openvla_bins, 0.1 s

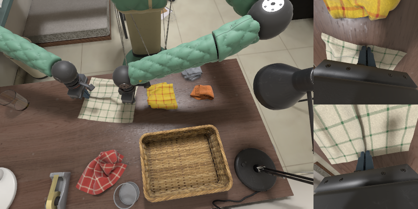R -359 -45 815, 2 40 92, -11 91 -39, 2. L -123 -24 802, 1 39 92, -11 91 -39, 2. Base. Camera 740, -1 -40 -92

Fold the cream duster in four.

128 125 123 128 128 128 0 128 126 122 128 128 128 3 128 128 128
